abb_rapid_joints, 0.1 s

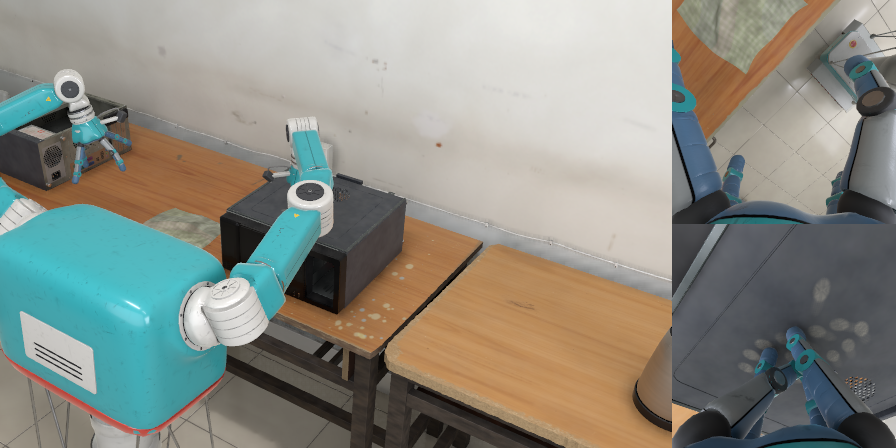R joints 104 18 -70 40 91 -96 42, 606 -54 182, 6 0 -100, 100 2 6, 0, tips 0 20 113, 13 0 130, 0 24 130, -18 0 131. L joints 47 97 -13 111 -64 98 -53, 380 402 261, 13 -22 -97, -1 -98 22, 125, tips 0 69 123, 96 0 108, 0 -69 123, -90 0 114. Torso joints 327. Camera -761 -968 1137, 73 44 -52, 53 -85 3
T_ROB_R: MoveAbsJ [103.6,18.0,-70.3,39.8,91.0,-95.6,42.3], vmax, fine, tool0;
T_ROB_R: g_MoveTo 0.0;
T_ROB_R: Set_thumb [0.0,20.0,113.3];
T_ROB_R: Set_index [12.6,0.0,129.7];
T_ROB_R: Set_middle [0.0,23.9,130.5];
T_ROB_R: Set_ring [-18.4,0.0,131.0];
T_ROB_L: MoveAbsJ [46.9,97.4,-13.2,111.0,-63.7,97.7,-52.9], vmax, fine, tool0;
T_ROB_L: g_MoveTo 125.0;
T_ROB_L: Set_thumb [0.0,69.3,123.1];
T_ROB_L: Set_index [96.2,0.0,108.4];
T_ROB_L: Set_middle [0.0,-69.1,122.9];
T_ROB_L: Set_ring [-90.0,0.0,113.8];
Set_torso [326.9];

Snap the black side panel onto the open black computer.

T_ROB_R: MoveAbsJ [103.0,17.5,-70.4,39.3,90.6,-95.0,42.1], vmax, fine, tool0;
T_ROB_R: Set_thumb [0.0,21.8,111.4];
T_ROB_R: Set_index [18.0,0.0,130.5];
T_ROB_R: Set_middle [0.0,21.3,130.5];
T_ROB_R: Set_ring [-20.4,0.0,131.0];
T_ROB_L: MoveAbsJ [47.2,97.1,-13.4,110.9,-63.9,97.9,-52.8], vmax, fine, tool0;
T_ROB_L: g_MoveTo 124.3;
T_ROB_L: Set_thumb [0.0,68.6,122.6];
T_ROB_L: Set_index [96.3,0.0,108.3];
T_ROB_L: Set_middle [0.0,-69.1,123.0];
T_ROB_L: Set_ring [-94.1,0.0,110.1];
